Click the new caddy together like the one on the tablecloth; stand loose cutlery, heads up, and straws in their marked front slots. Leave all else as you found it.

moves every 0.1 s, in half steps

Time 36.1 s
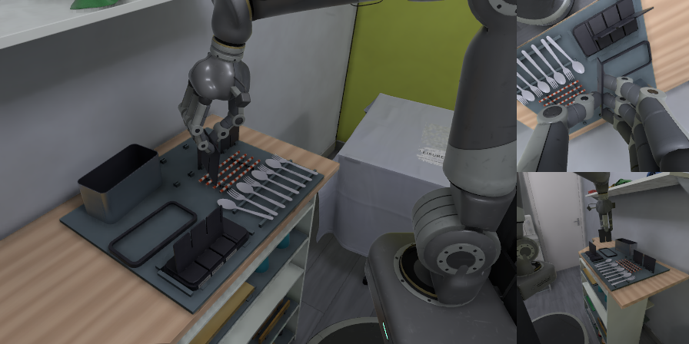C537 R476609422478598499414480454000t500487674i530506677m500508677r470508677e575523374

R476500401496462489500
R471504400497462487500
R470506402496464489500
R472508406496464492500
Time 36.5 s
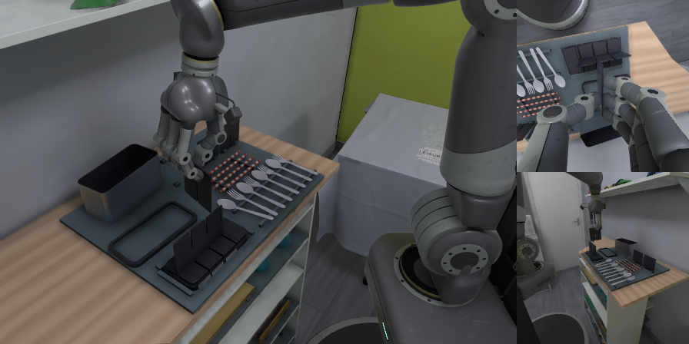C537 R470610400487599493429486431000t500487674i530506677m500508677r470508677e571523373

R476514420496468492500r500489495
R483520439498478493500
R490520465497488497500
R497514487
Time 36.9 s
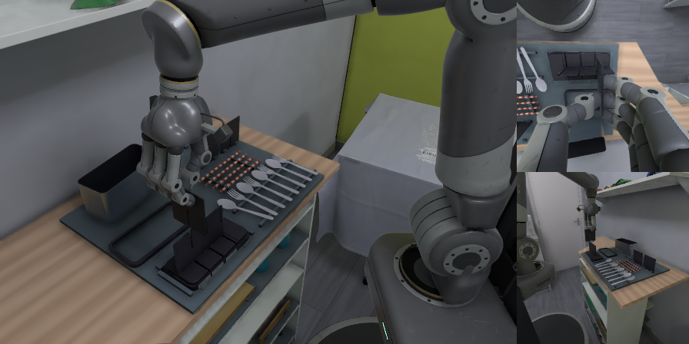C537 R467614388492599490440487421000t500487674i530506677m500508677r470508677e566524372

hold
R500502500500500500500
R500500500
hold
hold
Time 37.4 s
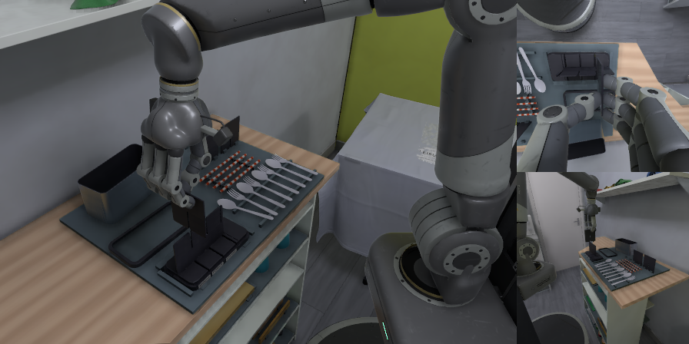C537 R467615388492599490440487421000t500487674i530506677m500508677r470508677e565524372

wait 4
R500502503
R500504503
R502510501
R502516501
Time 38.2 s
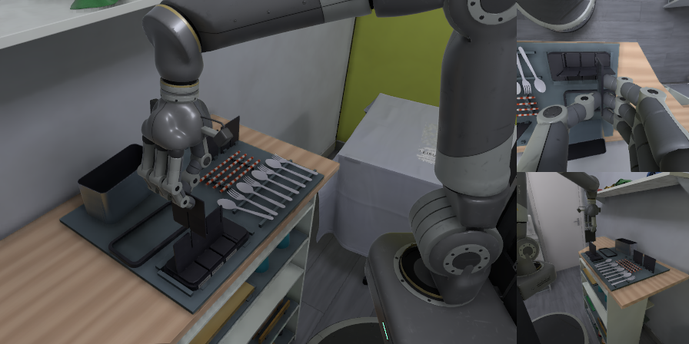C537 R467616389492599490440487421000t500487674i530506677m500508677r470508677e565524372

R502526501
R500534500
R500540500
R500542500
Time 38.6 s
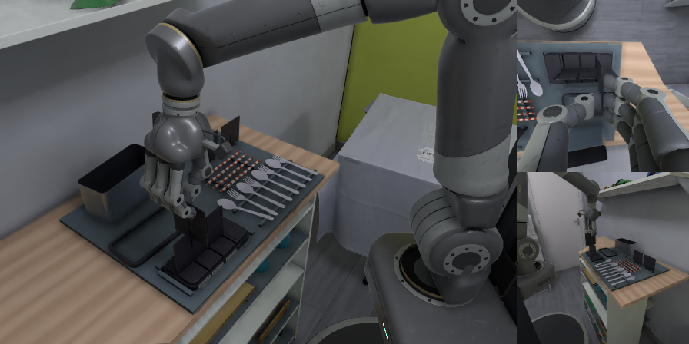C537 R467623389492599489440487421000t500487674i530506677m500508677r470508677e563525372

R500538500
R500532500
R501536498
R501540498
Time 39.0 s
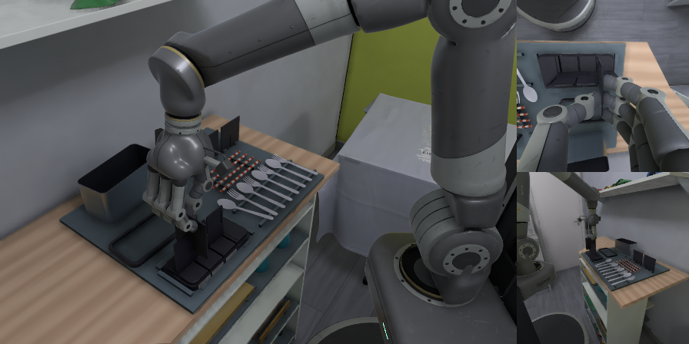C537 R467631389492599489440487421000t500487674i530506677m500508677r470508677e560525372

R500538500
R502532501
R502526501
R502524501
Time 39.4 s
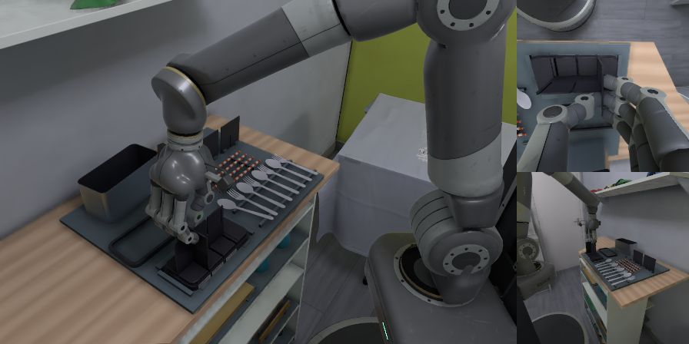C537 R467639389492599489440487421000t500487674i530506677m500508677r470508677e558526372

R500522500
R500518500
hold
R501510498
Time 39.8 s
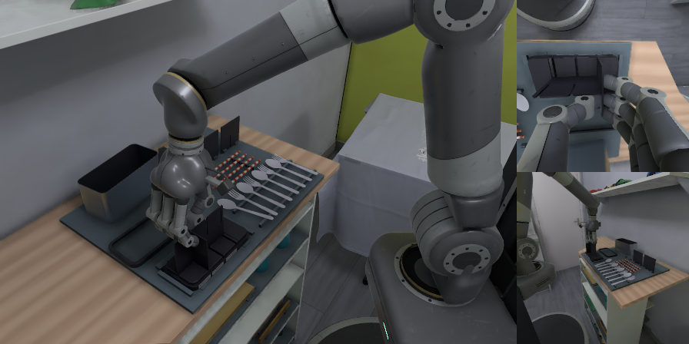C537 R467640389492599489440487421000t500488674i530506677m500508677r470508677e557526373

R503506500
R500504500
R500502500
hold
